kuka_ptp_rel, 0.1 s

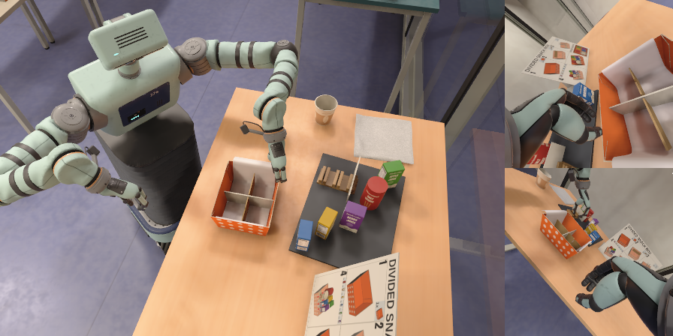R joints 83 89 -31 120 128 -90 43, 499 -221 193, 0 0 -100, 76 64 0, 14, tips 13 26 104, 17 53 105, 4 53 105. L joints 103 67 -65 100 99 -79 59, 639 152 123, 3 2 -100, -92 39 -2, 18, tips 12 -24 104, 18 -55 105, 4 -54 106. Torso joints 103. Base. Camera 1065 -278 1023, -45 36 -82, 64 77 -2

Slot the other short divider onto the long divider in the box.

R: GRIP(14.1)
L: PTP_REL {A1 0.14, A2 0.69, A3 -0.42, A4 -1.86, A5 -0.30, A6 -0.88, A7 1.77}
L: GRIP(17.4)
